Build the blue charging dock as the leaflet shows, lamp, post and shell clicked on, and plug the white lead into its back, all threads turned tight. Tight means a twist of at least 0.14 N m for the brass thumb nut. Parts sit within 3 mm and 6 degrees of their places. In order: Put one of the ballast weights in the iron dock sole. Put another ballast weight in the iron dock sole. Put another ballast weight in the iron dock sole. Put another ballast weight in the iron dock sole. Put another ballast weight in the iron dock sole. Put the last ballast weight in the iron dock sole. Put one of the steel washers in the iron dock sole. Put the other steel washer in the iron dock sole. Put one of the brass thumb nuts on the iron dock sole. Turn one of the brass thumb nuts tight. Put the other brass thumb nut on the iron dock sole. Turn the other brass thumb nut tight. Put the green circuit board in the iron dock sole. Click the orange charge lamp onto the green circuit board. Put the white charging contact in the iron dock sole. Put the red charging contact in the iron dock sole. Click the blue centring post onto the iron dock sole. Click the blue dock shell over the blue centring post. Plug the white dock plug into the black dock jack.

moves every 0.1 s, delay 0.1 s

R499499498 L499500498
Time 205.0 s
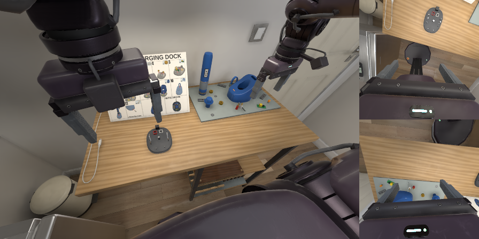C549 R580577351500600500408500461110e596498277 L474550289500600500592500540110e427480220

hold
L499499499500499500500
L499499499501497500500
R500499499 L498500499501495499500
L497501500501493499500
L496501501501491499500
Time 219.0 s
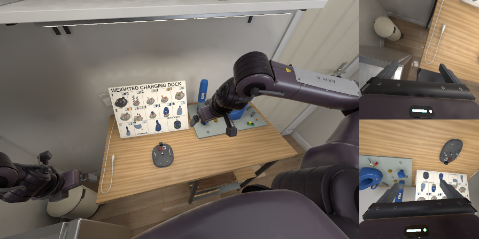C549 R525604342482590540408500460110e608547302 L402637287490597522592500540110e372542213

hold
hold
hold
R501499498e499496500
hold
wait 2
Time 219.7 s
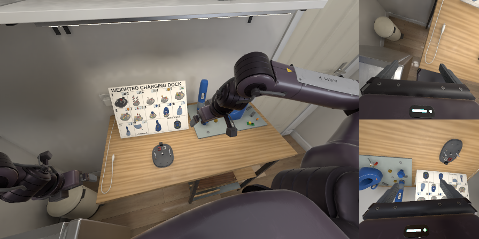C549 R525604342482590540408500460110e609546302 L402638287490597522592500540110e372542213

hold
B500499501
B499492504
B499480508
R503499499500500500500 B498468513
R507500501 B497458518
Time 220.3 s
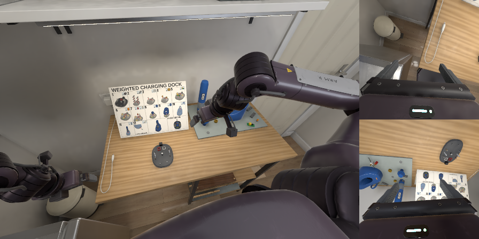C549 R526604342483590540408500460110e611546303 L403638287491597523592499540110e374542214

B497451521
B497447522
B497446523
B498448523
B498454521
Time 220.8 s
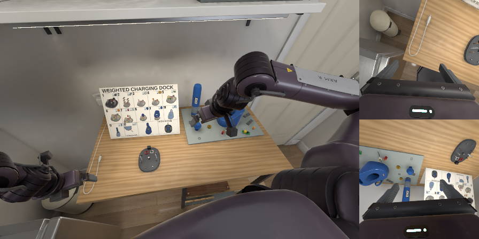C549 R525604342482590540408500460110e608546302 L401637287490597522592500539110e371542214

B498461517
B498470513
B499482508
B499493503
hold
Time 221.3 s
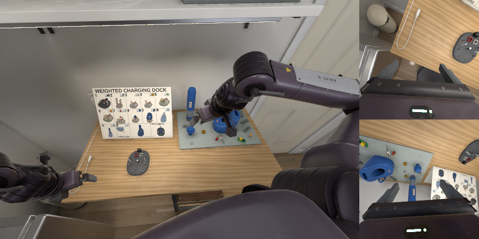C549 R524604341482590540408499460110e606546302 L401637286490597522592500540110e370542212

hold
hold
hold
hold
hold
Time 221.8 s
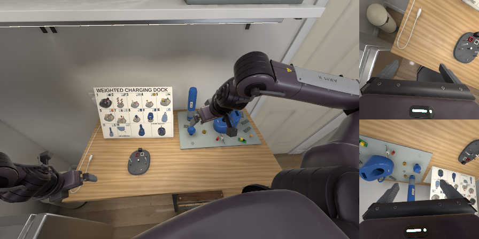C549 R525604342483590540408500460110e609546302 L402638287491597523592500540110e372542214

hold
hold
hold
hold
hold
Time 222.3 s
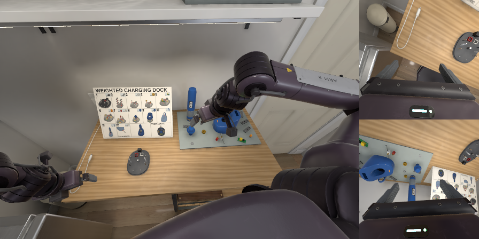C549 R525604342483590540408500460110e609546302 L402638287490597522592500540110e372542214

hold
hold
hold
R507503501499496500487
R515508503498491499462
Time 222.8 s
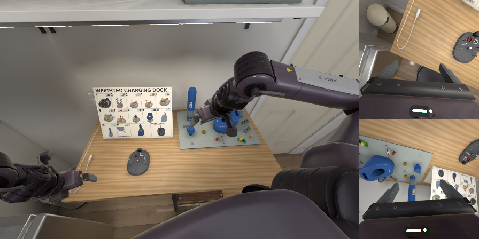C549 R525604342482590539409500459110e609546302 L402638287490597522592500540110e372542213

R524512505498487499500
R529515506497484498460
R531517507496482497500
R531517507497482497460
R530516507497482497460
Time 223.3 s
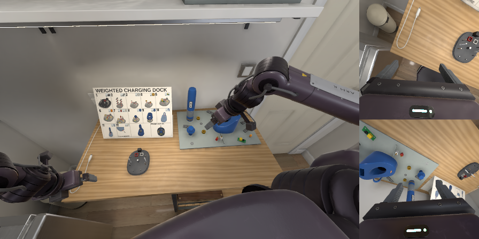C549 R539613346476593528424500435080e617552289 L402637287490597523592500540110e371542214

R531515507497482497463
R531515508497482496500
R532516508497482495500
R532515508498483495500
R533514507498483495500
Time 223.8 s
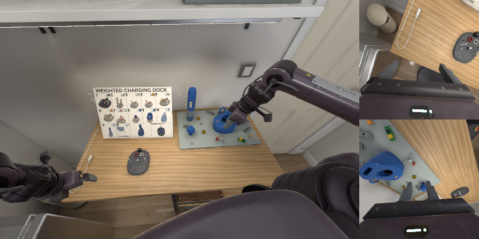C549 R557622351476596513450499413036e619554283 L402638287490597522592500540110e371542214

R533514506498482495500
R533514506499482494500
R534513505499483494500
R534512505499483494500
R532513506500482494500
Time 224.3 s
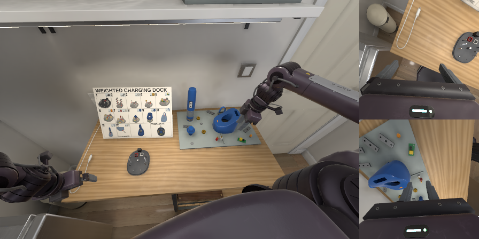C549 R576630355482598503482500402036e618553286 L402638287490597522592500540110e371542213

R530514508500482494500
R528515511500483495500
R525516513501482495500
R523517515501482495500
R522517517501482496500
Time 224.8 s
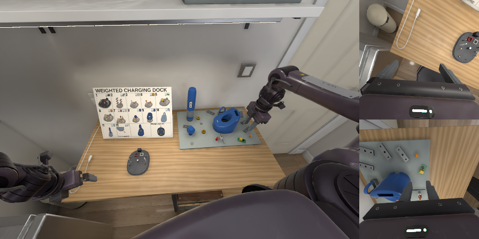C549 R592639361492600498516500401036e615553292 L402637287490597522592500540110e371542213

R520518518502482497500e487499520 Le501500502
R519520518502482497500
R518520520502482497500
R518524517502483497500
R514523514502486498500
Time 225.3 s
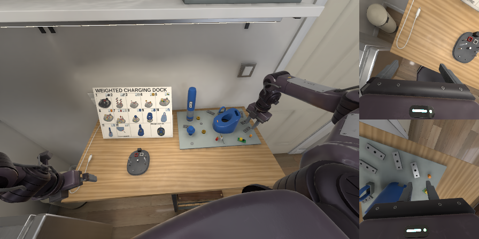C549 R603650372498600498549500413036e608554303 L402637287490597522592500540110e371542213

R509521509502490498500
R504515504
R501508500
R500502498500500500500
R499499498
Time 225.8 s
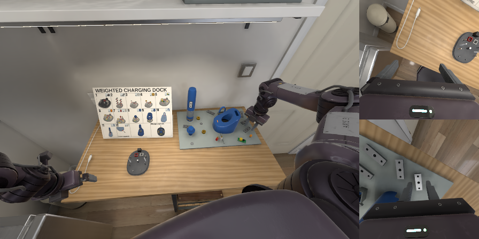C549 R607660376500600500559500419036e603557308 L402637287490597522592500540110e371542213

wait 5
R499498498
hold
hold
hold
R498506499
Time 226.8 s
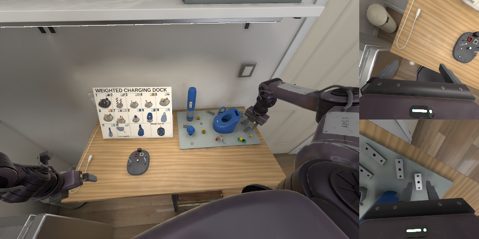C549 R606659376500600500559500420036e603557309 L402637287490597522592500540110e371542213

R497514499501499500500
R497514498
R499509498
R500504499
hold
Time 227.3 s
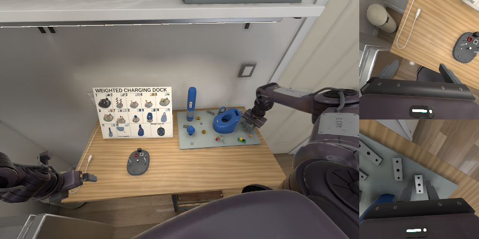C549 R606665376500600500560500420036e601559310 L402637287490597522592500540110e371542213

hold
R499498499500500500464
hold
hold
hold
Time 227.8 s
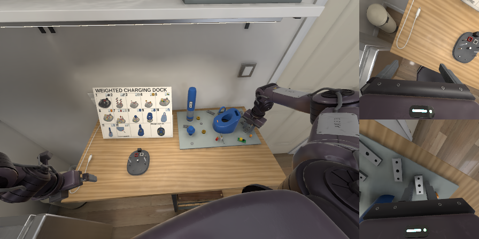C549 R606666376500600500560500420024e601559310 L402637287490597522592500540110e371542213

hold
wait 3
R499494498
R499487497
R496475494500499500500
R490465489500498500500
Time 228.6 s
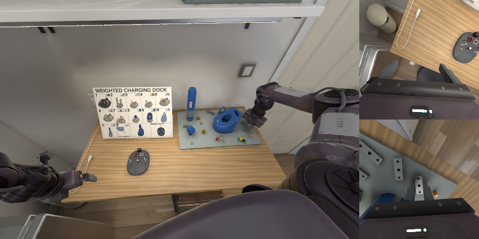C549 R606663375500600500560500420019e602558309 L402637287490597522592500540110e371542213

R480465479500495500500
R471470470500493500500
R465478466500492500500
R461486465499491500500
R458491468499491500500
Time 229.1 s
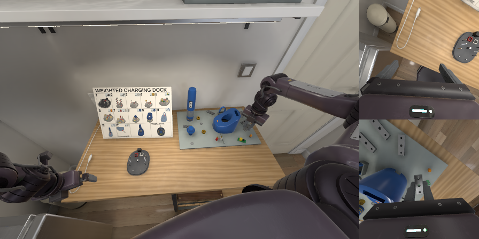C549 R593647364500600501568501427019e612554296 L402637287490597522592500540110e371542213

R454493473500491500500
R452495478500491500500
R450496482499491501500
R448497485499491501500e487497522
R447497488500491500500e482496527
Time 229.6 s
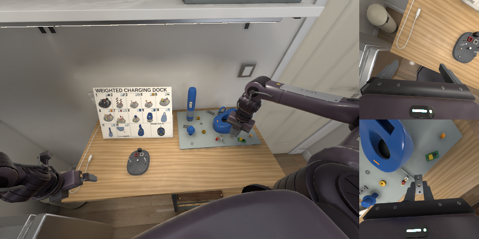C549 R568644351500600501580500440019e613553296 L402637287490597522592500540110e371542213

R448498491500492500500e477497530
R448499493500492500500e473498532
R447499494500492500500e467497532
R447499494500492501500
R447499493500492501500
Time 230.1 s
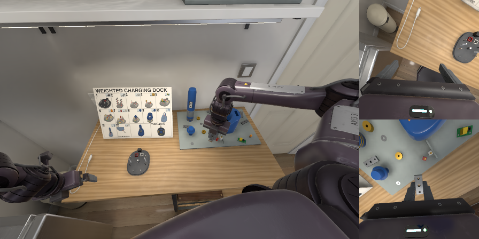C549 R539644346501600500588500453019e600552312 L402638287490597522592500540110e371542213

R448499491500492500500
R448499491500492500500e454491526 Le500500502
R449499491500492500500e453489522
R449497490500492501500e452494518 Le500500502
R449498488500492501500e450492514
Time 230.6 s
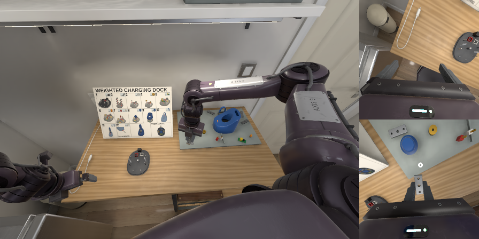C549 R510643342500600500595500468019e577548326 L402637287490597523592500540110e372542213

R449498487500491501500e449491511
R451499486500491500500e450498507
R450499485500492500500e448500503
R450501485501492500500e450504500
R450501486501492501500e451504496
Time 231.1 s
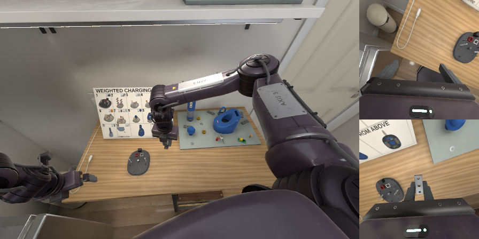C549 R481643335500600500599499483019e549547331 L402638286490597522592500540110e372542213

R451503485500492501500
R451505485500492500500
R452507485500492500500
R452510486500493501500
R455512486500493501500
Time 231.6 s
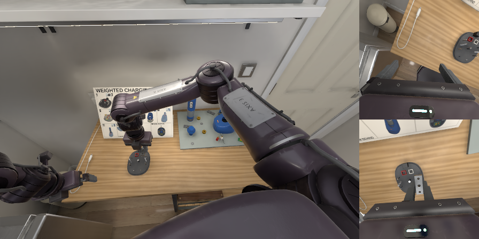C549 R453646328501600500600499499019e522550326 L402638286490597522592500540110e372542213

R466514489501495501500
R478515492501497501500
R490511497
R499507500
hold
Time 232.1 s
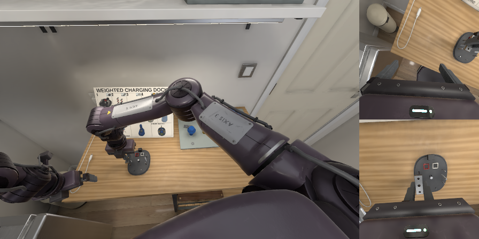C549 R436654323500600500600500507019e505556316 L403638287491597523592500540110e373542214

hold
hold
hold
hold
R502500499
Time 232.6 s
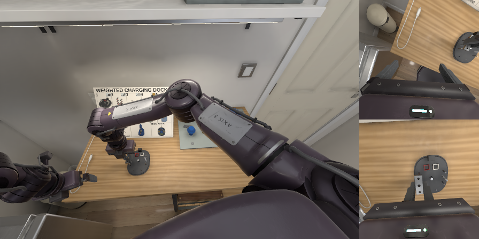C549 R436655323500600500600500507019e505557316 L402638287491597522592500540110e372542213

R504500500
hold
hold
hold
R502499499
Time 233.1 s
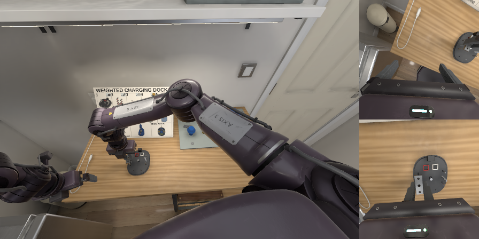C549 R436655323500600500600500507019e505557316 L402638287490597522592500540110e372542213

R502500499500499500500
R502502500
R502504500
R502504499
R501504499
hold
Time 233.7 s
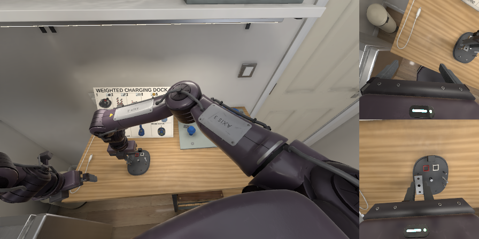C549 R436657323500600500600500508019e505558316 L402638287490597522592500540110e372542213

R502500499
hold
hold
R502503500
R502507499
R502509499
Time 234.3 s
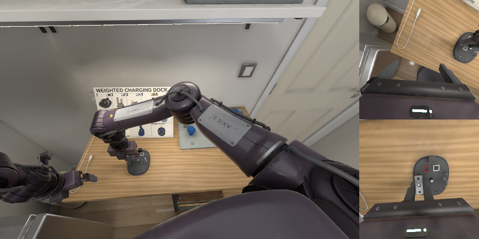C549 R436658323500600500600500508019e505559316 L402638287490597523592500540110e372542213

R502510499
R502510499
R502510499
R502508499
R502505500
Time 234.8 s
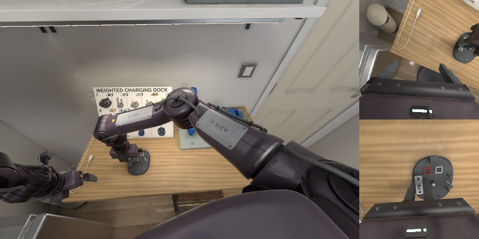C549 R436664323500600500600500508019e503562314 L402638287490597522592500540110e372542213

hold
hold
R502500499500500500510
R502500499500500500508
hold
hold
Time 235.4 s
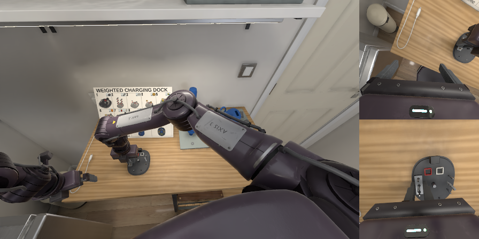C549 R436666323500600500600500508022e503563314 L402638287490597523592500540110e372542213

hold
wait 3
R502489499
R502479499
R502476500
R504477500
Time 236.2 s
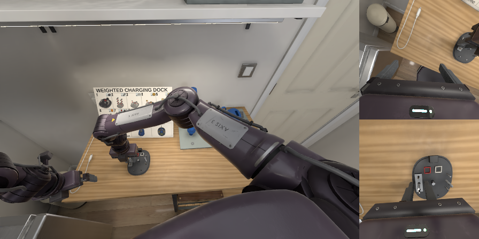C549 R437661323500600500600500508027e504561315 L402638287491597522592500540110e373542213

R513474503500502500500e510482510
R526473507500505500500
R540477510499508500500
R549484513499510500500
R552489514500510500500
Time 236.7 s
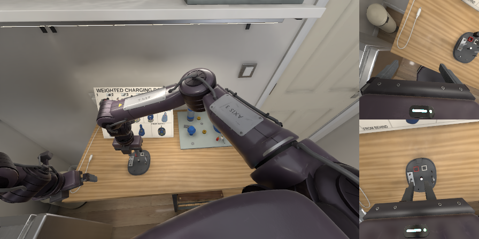C549 R447648326500600500600500501027e517552324 L403638287491597523592500540110e373542214

R553492514500510500500e544483513
R552492514500510500500e544481509
R552492514500510499500
R553492514499510499500
R553492514499510500503
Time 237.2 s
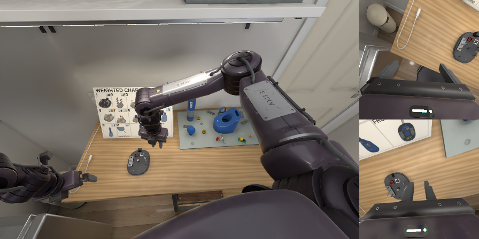C549 R475643334500600501598500481027e543545331 L402637286491597523592500540110e372542213

R553492515500510500500
R553491516500510499500
R552490516500509499500e542494490
R551490516500509500500e541494487
R550490516500509500500e539497485
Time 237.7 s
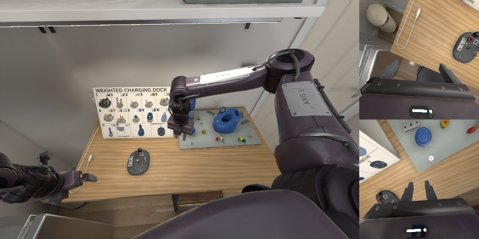C549 R504639343500600500593500463030e570542328 L402637286490597522592500540110e372542213

R551489516500509500500e536498483
R550488517500509500500
R550488518500509499504
R549487519500508499500
R549486518500507500500
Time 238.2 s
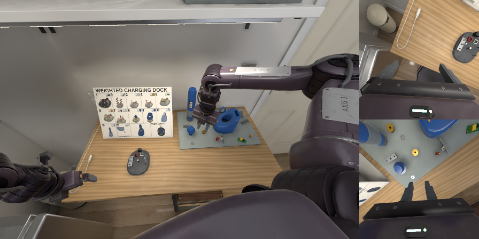C549 R531633353500600500585500447030e592542317 L402638287490597523592500540110e371542213

R549486519500508500500
R549488520500508499505
R548490521500508499500
R548492521500508499500e507500493
R548496522501509500500e504497495
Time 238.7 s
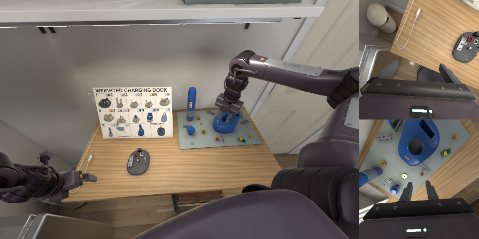C549 R558626365500600499576500435035e603544308 L402637287490597523592500540110e371542213

R548500522501509500500e500499500
R548504523500509499500
R546509524500509499500
R544514525501509499500
R542519524501509499500
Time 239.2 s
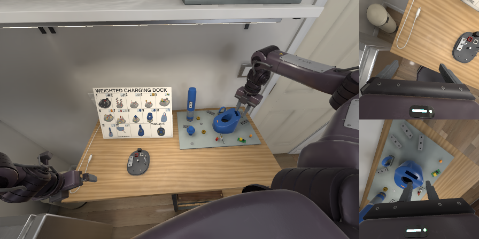C549 R585628378499600499564500423035e603544308 L402638287490597522592500540110e371542213

R539525522501508499500
R534532520501508500500
R526539515500506500500
R519544511500504499500e459536524
R510540506501502499500e468536515
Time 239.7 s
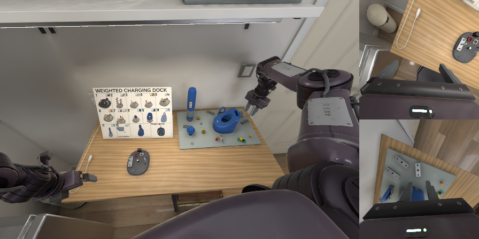C549 R606644390499600499551500414035e588553320 L402638287490597522592500540110e371542213

R503532502e478531507
R499521498e486522503
R498511497e492513501
hold
hold
